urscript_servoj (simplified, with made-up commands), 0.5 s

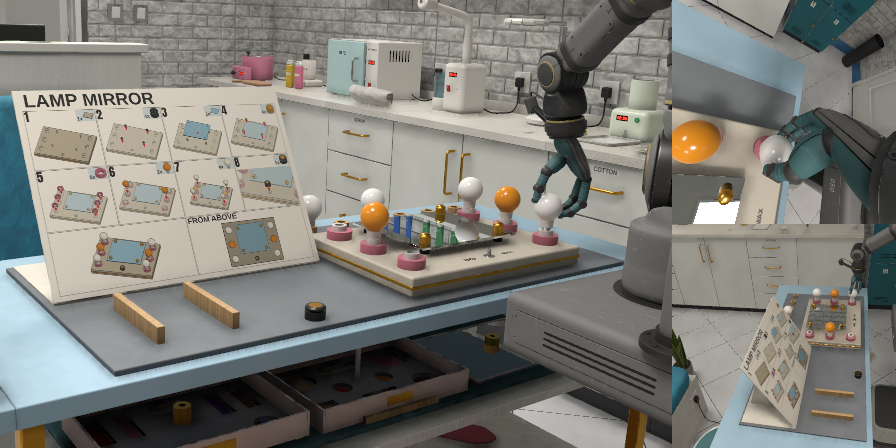R joints 57 3 41 124 -14 56 112, 369 -104 946, 24 40 -89, -44 -77 -46, 34, tips 12 15 105, 20 62 105, 6 62 105. Torso joints 538. Base. Camera -549 951 1234, 80 -55 -24, -56 -83 4
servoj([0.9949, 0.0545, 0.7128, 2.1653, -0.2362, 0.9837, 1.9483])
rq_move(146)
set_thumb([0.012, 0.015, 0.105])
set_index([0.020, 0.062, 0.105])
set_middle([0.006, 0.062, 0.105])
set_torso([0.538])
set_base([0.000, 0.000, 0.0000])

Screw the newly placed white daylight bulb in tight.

servoj([1.0315, 0.1202, 0.7868, 2.1156, -0.1505, 1.1102, 2.9137])
rq_move(193)
set_thumb([0.015, 0.031, 0.101])
set_index([0.019, 0.054, 0.104])
set_middle([0.005, 0.054, 0.103])
